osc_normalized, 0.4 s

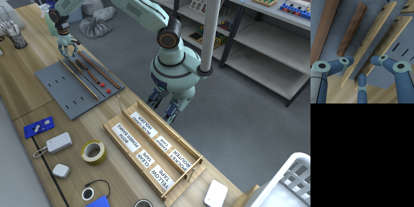R 375 -459 95, 15 1 -99, 99 3 15, 37, tips 0 -27 147, 23 13 146, -23 13 147. Base. Camera 604 620 810, -41 -47 -78, -75 66 0

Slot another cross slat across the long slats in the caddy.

[-0.001, -0.003, -0.046, 0.000, 0.000, 0.000, 0.47, 0.000, 0.000, 0.000, 0.000, 0.000, 0.000, 0.000, 0.000, 0.000, 0.000, 0.000, 0.000]
